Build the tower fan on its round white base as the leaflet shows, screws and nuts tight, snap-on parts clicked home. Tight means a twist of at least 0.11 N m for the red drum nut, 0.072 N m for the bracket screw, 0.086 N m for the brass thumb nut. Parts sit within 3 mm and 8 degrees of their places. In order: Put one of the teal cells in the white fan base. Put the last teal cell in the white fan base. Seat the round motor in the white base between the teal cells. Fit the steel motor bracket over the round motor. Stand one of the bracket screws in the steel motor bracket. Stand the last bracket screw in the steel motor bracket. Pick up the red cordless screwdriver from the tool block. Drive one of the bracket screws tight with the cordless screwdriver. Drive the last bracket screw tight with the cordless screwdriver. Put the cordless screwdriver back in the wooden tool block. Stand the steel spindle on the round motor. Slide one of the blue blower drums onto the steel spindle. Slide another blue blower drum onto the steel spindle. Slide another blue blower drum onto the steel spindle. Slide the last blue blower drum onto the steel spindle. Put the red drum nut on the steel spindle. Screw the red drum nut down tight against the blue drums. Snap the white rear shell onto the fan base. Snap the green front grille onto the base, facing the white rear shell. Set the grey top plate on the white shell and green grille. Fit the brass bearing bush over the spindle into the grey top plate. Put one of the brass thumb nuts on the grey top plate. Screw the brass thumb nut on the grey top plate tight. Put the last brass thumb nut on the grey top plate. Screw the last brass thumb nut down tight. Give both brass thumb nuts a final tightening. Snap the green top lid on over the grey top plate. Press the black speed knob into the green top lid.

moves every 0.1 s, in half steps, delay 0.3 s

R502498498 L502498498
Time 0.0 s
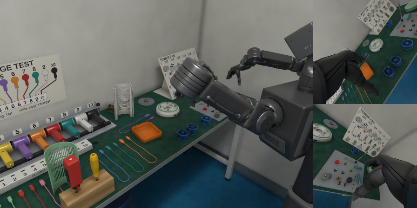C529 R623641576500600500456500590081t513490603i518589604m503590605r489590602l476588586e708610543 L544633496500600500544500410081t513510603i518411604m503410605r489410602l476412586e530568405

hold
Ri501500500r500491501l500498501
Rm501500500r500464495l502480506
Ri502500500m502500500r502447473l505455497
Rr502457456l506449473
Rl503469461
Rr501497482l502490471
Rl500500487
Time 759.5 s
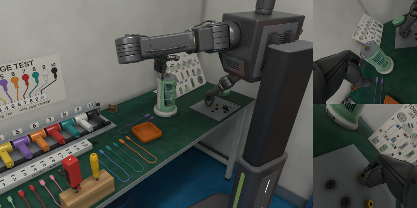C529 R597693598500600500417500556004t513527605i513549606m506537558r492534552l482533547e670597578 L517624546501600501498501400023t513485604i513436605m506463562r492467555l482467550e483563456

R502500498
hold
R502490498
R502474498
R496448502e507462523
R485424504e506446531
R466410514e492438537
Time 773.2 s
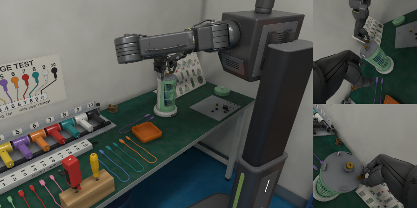C529 R531633591498600500417499556002t507527605i517546606m506537564r492535556l482534550e622563588 L516624546502600501498501400023t513485604i513436605m506463562r492467555l482467550e483563456

Rt504499500i499504500
Rt503497500i499507500
Rt501497500i500506500
Rt495498500i504504500
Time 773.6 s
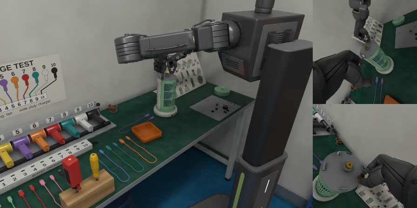C529 R532634592498600500417499556004t511525605i514547606m506537564r492535556l482534550e623563588 L516624546501600501498501400023t513485604i513436605m506463562r492467555l482467550e483563456

Rt490502500i508501499
Rt489505500i510498499
Rt493506500i507496499
Rt499507499i502496499
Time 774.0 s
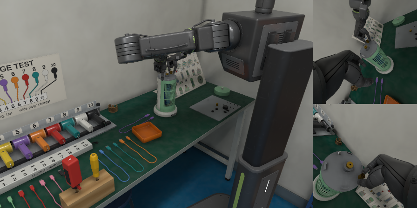C529 R532634591498600500417499556009t511522605i516550607m506537564r492535556l482534550e623563588 L516624545501600501498501400023t513485604i513436605m506463562r492467555l482467550e483563456

Rt504507499i497493498
Rt506507499i495492498
Rt506504500i496495499
hold
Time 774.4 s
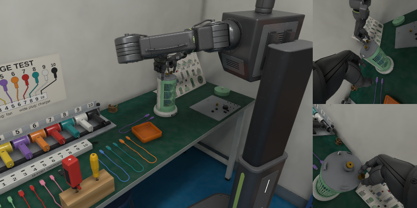C529 R532634591498600499417499556002t502528605i524547606m506537564r492535556l482534550e623563588 L516624546501600501498501400023t513485604i513436605m506463562r492467555l482467550e483563456

Ri497496498
Rt507503499i497496498
Ri496496498
Rt508504498i496495498
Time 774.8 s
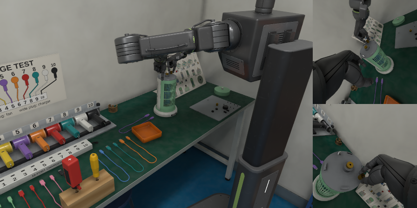C529 R532634591498600499417499556000t505529605i521545606m506537564r492535556l482534550e623563588 L516624546501600501498501400023t513485604i513436605m506463562r492467555l482467550e483563456

Rt507505498i496495498
Rt507506498
hold
Rt503499500i499501500
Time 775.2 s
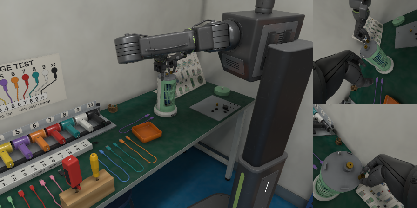C529 R532634591498600499417499556003t509527605i516548606m506537564r492535556l482534550e623563588 L516624546501600501498501400023t513485604i513436605m506463562r492467555l482467550e483563456

Rt502496500i499504500
Ri499504500
Rt497497500i502503500
Rt492500500i507500500
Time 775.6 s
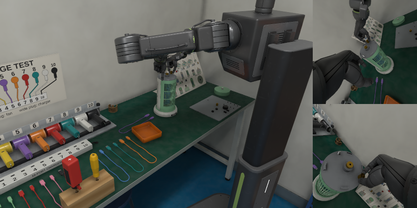C529 R532634591498600499417499556006t512525605i514549606m506537564r492535556l482534550e623563588 L517624546501600501498501400023t513485604i513436605m506463562r492467555l482467550e483563456

Rt489503500i510497500
Rt490506500i509495500
Rt496507500i504494499
Rt502507500i498493499
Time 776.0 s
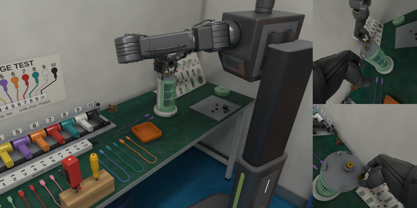C529 R532634591498600500417499556010t508522605i518552606m506537564r492535556l482534550e623563588 L516624546501600501498501400023t513485604i513436605m506463562r492467555l482467550e483563456

Rt506508499i495492498
Rt507505500
Ri497495499
Rt506503500i497496499
